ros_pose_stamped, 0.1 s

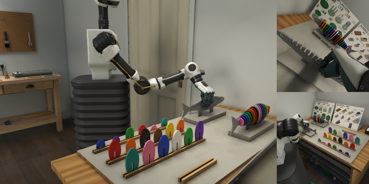R 592 -231 95, -1 1 -100, 68 -74 -2, 0, tips 15 37 125, 22 51 126, 5 51 123, -13 49 122, -27 49 109. Base. Camera 170 -1412 439, 3 98 -22, 100 -3 -1
pose: {position: {x: 0.5921, y: -0.2313, z: 0.0947}, orientation: {x: -0.932, y: -0.363, z: 0.004, w: 0.009}}
gripper: {position: 0.0000}
thumb: {thumb_x: 0.0148, thumb_y: 0.0367, thumb_z: 0.1248}
index: {index_x: 0.0217, index_y: 0.0514, index_z: 0.1259}
middle: {middle_x: 0.0045, middle_y: 0.0511, middle_z: 0.1235}
ring: {ring_x: -0.0129, ring_y: 0.0492, ring_z: 0.1222}
little: {little_x: -0.0271, little_y: 0.0490, little_z: 0.1094}
base: {forward: 0.0000, left: 0.0000, turn_left: 0.000}

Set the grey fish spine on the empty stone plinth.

pose: {position: {x: 0.5917, y: -0.2308, z: 0.0905}, orientation: {x: -0.932, y: -0.364, z: 0.003, w: 0.009}}
thumb: {thumb_x: 0.0160, thumb_y: 0.0608, thumb_z: 0.1149}
index: {index_x: 0.0198, index_y: 0.0410, index_z: 0.1210}
middle: {middle_x: 0.0041, middle_y: 0.0487, middle_z: 0.1225}
ring: {ring_x: -0.0122, ring_y: 0.0460, ring_z: 0.1207}
little: {little_x: -0.0270, little_y: 0.0490, little_z: 0.1094}
base: {forward: 0.0001, left: 0.0000, turn_left: 0.000}
